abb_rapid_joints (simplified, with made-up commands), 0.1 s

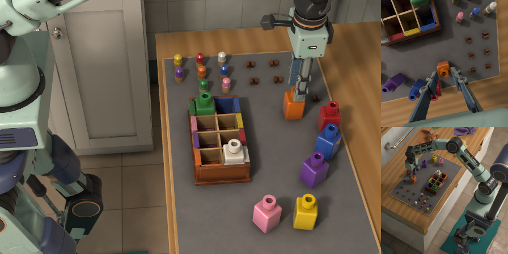R joints 9 53 24 74 -23 58 18, 637 54 104, 0 0 -100, -1 100 0, 40. Torso joints 417. Base. Camera 333 -857 1037, 5 65 -76, 100 -8 0
MoveAbsJ [8.7,53.0,23.9,73.7,-22.7,57.7,18.2], v10, fine, tool0;
g_MoveTo 40.2;
Set_torso [416.7];
Set_base [0.0,0.0,0.0];

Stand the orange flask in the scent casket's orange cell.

MoveAbsJ [8.5,53.9,23.5,73.9,-23.0,56.5,18.4], v100, fine, tool0;
